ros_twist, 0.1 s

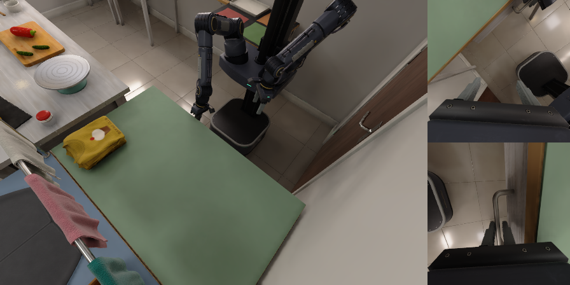R 552 -39 730, 26 0 -97, 97 0 26, 16. L 395 237 962, 17 0 -99, -70 -71 -12, 80. Base. Camera 1110 485 1747, -43 -29 -86, -65 75 7

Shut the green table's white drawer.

right_twist: {linear: {x: 0.000, y: 0.000, z: 0.000}, angular: {x: 0.00, y: 0.00, z: 0.00}}
right_gripper: {position: 0.024}
left_twist: {linear: {x: 0.000, y: 0.000, z: 0.000}, angular: {x: 0.00, y: 0.00, z: 0.00}}
left_gripper: {position: 0.080}
cmd_vel: {linear: {x: 0.000, y: 0.000}, angular: {z: 0.00}}
